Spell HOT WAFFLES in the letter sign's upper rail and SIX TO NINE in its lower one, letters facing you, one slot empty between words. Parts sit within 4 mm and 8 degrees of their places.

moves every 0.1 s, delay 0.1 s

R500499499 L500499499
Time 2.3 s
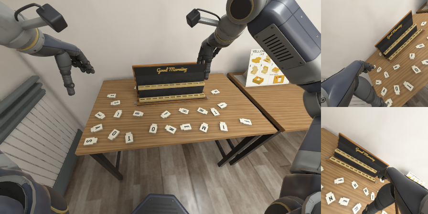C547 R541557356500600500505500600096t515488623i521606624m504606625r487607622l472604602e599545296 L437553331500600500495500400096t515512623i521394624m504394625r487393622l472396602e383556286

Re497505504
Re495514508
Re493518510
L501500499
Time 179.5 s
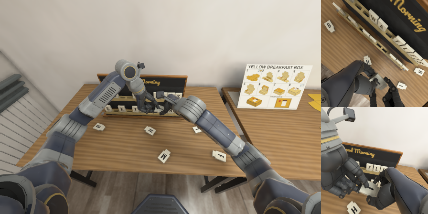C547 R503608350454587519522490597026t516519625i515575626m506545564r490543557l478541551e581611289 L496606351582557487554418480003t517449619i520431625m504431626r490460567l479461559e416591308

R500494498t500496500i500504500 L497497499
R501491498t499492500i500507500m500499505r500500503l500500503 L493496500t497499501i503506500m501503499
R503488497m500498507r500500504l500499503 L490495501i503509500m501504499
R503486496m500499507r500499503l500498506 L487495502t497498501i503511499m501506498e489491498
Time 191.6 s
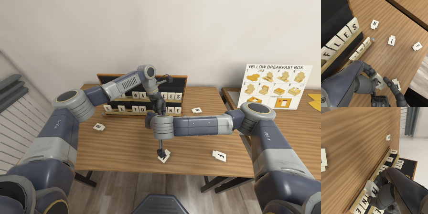C547 R498623340543565562410533529025t513519625i515575626m506545564r490543556l478542551e576578310 L499620346500565424456432441004t518449620i521431626m504431626r490460567l479461559e428571318

R499495497t500496500i500504500 L501496502
R497492496t501491500i500507500m500499505r500499502l500498503 L501495505e509493504
R495488495t501493500i500506500m500500506r500497504l500499503 L501494509
R495486494500501501500t501496500m500500506r500499505l501498505 L500494511
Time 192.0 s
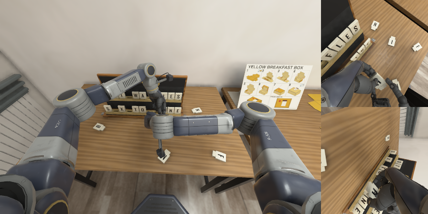C547 R497621339543565562410533529035t514513625i515581626m506544567r490542558l478541553e575577310 L499618348500565424456432442003t518449620i520430626m504431626r490460567l479461559e431569319

R501487492500504502500t501499500m500500505r500499503l500500503 L494494511503499500500
R508489490500508504500m500499504r500500502l500500502 L487494509506498501500
R517492488500513506500m500499503r500500502l500500502e509501497 L476492509510497501500
R525494487499517508500r500500502 L466490511514496501500
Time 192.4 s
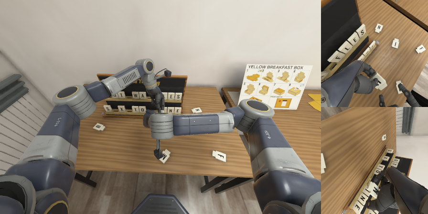C547 R499616336545568558411528537038t515510625i515583626m506544573r490541562l478540557e575576310 L495616354501570428458435436003t518449620i520430626m504431626r490460567l479461559e426566318

R534495490499521511500r500500502 L455488514518494501500e455489483
R541497494499525513500r500500502l501500501 L447487517522493501500e449488477
R546501502499527513500r500500502 L441486519524492502500e449490470
R548505512499526513500l501499501 L438485519525492502500e452495466
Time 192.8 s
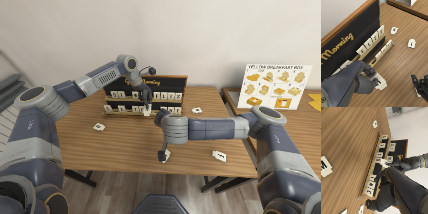C547 R516615332549577540425514565038t515510625i515583626m506543574r490541565l478540559e588583303 L474612362505588453466457416003t518449620i520430626m504431626r490460567l479461559e404561307

R549510523499524512500 L438485520525492502500e456499462
R548514534499522511500 L438486520525492502500e462501461
R547519546499520510500 L438487520525492502500e466506460
R546523555499518509500e509508486 L439487520525492502500e472511460
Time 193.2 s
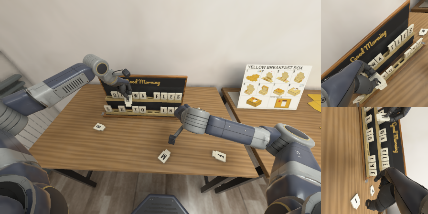C547 R537620344545587521452504587038t515510625i515583626m506543574r490541566l479539560e602590289 L446606374506599491479492403003t518449620i520430626m504431626r490460567l479461559e386562290

R543527563499515507500e503508492 L443488518524492502500e478515464
R540528567500512506500e493508501 L449490516522493501500e485517469
R533529562501509505500e488505509 L459493516518494501500e491516479
R526528554501507504500e484503514 L468497515513496501500e497515489
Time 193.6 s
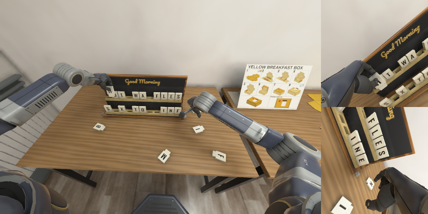C547 R556633371539592509472502596038t515510625i515583626m506543574r490541566l479539560e601593289 L422601384503596526490526404003t518449620i520430626m504431626r490460567l479461559e378569276

R518525541501504502500 L479501516509497501500e501512499
R511521528502502501500 L488504516506498501500e504508507
R504514514 L496504512
R500507504 L500502507
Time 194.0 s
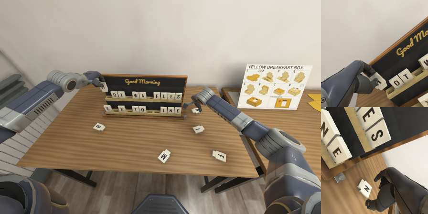C547 R564644387537593507479501598038t515510625i515583626m506543574r490541566l479539560e595594293 L413602391501593538493537408003t518449620i520430626m504431626r490460567l479461559e379572276

R499502500501499500500
hold
L500500499
L500500499
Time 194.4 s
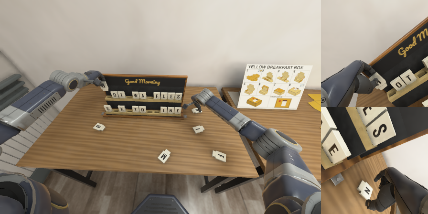C547 R563645388537593508478500598038t515510625i515583626m506543574r490541566l479539560e595594293 L414602393501593538493538408003t518449620i520430626m504431626r490460567l479461559e379573277

R500500499 L501500499
R500502499 L501503499502501501500
R500504499 L501508500503502502500
R499507499 L501515501502503502500
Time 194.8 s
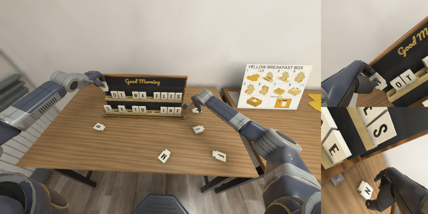C547 R563646388537593508478500598038t515510625i515583626m506543574r490541566l479539560e595595293 L414604393501592539491539408003t518449620i520430626m504431626r490460567l479461559e379574277

R499510498500501500500 L501522500501502501500
R500510498 L501524500501501501500
R500509499 L500523499e503512500
R500508499 L501518499
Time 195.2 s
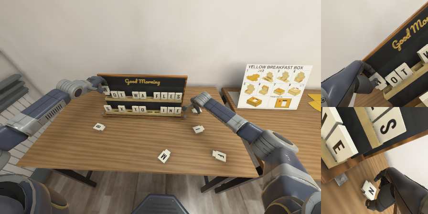C547 R563650388537593508479500598038t515510625i515583626m506543574r490541566l479539560e593597293 L414614394500591541488540409003t518449620i520430626m504431626r490460567l479461559e381580276

R501506499 L500514499
R501504499 L501512499
R500502499 L501510498
L501505498
